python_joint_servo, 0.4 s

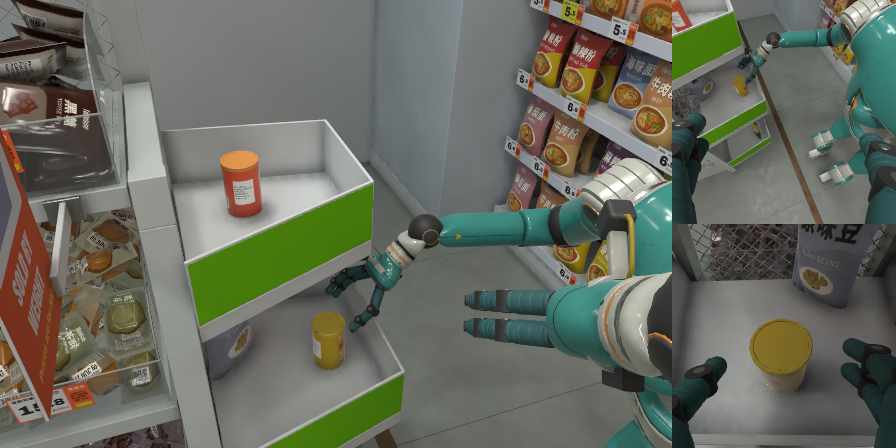R joints -6 39 32 111 -118 46 -108, 410 -529 142, 77 3 -64, 4 -100 0, 99, tips 0 -59 145, 12 58 147, -12 58 147. L joints 113 58 -34 96 -47 91 -122, 403 29 614, -27 -68 -68, -92 40 -2, 126, tips 0 75 145, 12 -74 147, -12 -74 147. Torso joints 382. Camera 700 306 963, -26 -78 -57, -95 32 -1
right.servo_j([-0.113, 0.682, 0.556, 1.937, -2.058, 0.795, -1.890])
right.gripper.move(0.099)
right.move_thumb(0.000, -0.059, 0.145)
right.move_index(0.012, 0.058, 0.147)
right.move_middle(-0.012, 0.058, 0.147)
left.servo_j([1.973, 1.015, -0.587, 1.672, -0.823, 1.592, -2.133])
left.gripper.move(0.126)
left.move_thumb(0.000, 0.075, 0.145)
left.move_index(0.012, -0.074, 0.147)
left.move_middle(-0.012, -0.074, 0.147)
torso.move(0.382)

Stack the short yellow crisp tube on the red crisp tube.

right.servo_j([-0.037, 0.717, 0.500, 1.898, -2.151, 0.873, -1.795])
right.gripper.move(0.100)
left.servo_j([1.973, 1.014, -0.587, 1.671, -0.823, 1.593, -2.133])
